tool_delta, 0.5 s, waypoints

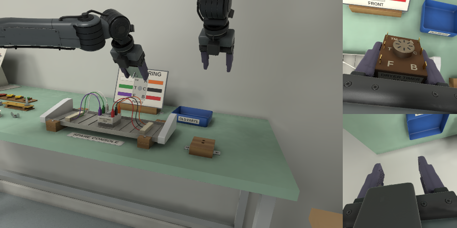R 154 64 772, 24 79 57, -92 0 38, 64. L -116 124 846, 23 75 62, 94 0 -35, 62. Base. Camera 309, 2 30 95, 100 -7 0

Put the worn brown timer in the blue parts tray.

R500499500500500500500 L499502500500500500490 B577424382
